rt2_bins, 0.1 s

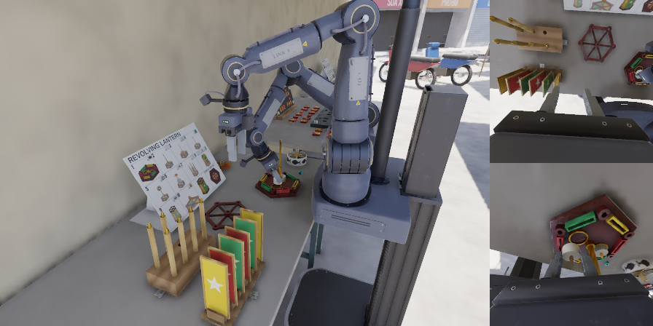R 340 -2 894, -37 -31 -88, 65 -76 0, 34. L 342 349 1148, 0 0 -100, -1 -100 0, 46. Base. Camera 8 988 1460, 40 -81 -43, -90 -43 -2

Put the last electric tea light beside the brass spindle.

0 130 124 123 129 129 132 255 128 128 128 128 128 128 148 128 128 128
